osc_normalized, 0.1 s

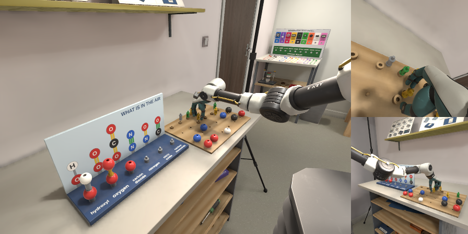R 462 -690 41, 0 0 -100, 76 -64 0, 40, tips 15 19 124, 24 74 125, 7 74 125, -10 40 66, -22 39 60. Base. Camera 280 228 520, 29 -84 -46, -95 -32 -2

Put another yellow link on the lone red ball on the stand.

[0.000, 0.000, 0.000, 0.000, 0.000, 0.000, 0.42, -0.001, 0.070, 0.000, 0.001, -0.071, 0.001, 0.000, -0.072, 0.000, 0.000, 0.000, 0.000, 0.000, 0.000, 0.000, 0.000, 0.000, 0.000]
